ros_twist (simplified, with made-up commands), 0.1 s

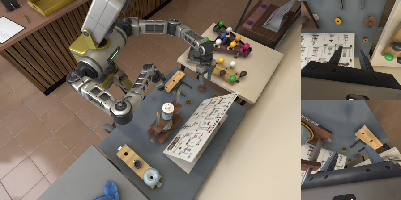R 392 58 879, 33 28 -90, -64 77 0, 84. L 607 178 923, 30 -17 -94, 48 88 0, 50. Base. Camera 586 -487 1729, -23 43 -87, 90 44 -2

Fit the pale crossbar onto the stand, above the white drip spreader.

right_twist: {linear: {x: 0.019, y: 0.202, z: -0.121}, angular: {x: 0.09, y: -0.04, z: 0.74}}
right_gripper: {position: 0.084}
left_twist: {linear: {x: 0.003, y: 0.004, z: -0.001}, angular: {x: 0.00, y: 0.00, z: 0.00}}
left_gripper: {position: 0.050}
cmd_vel: {linear: {x: 0.000, y: 0.000}, angular: {z: 0.00}}
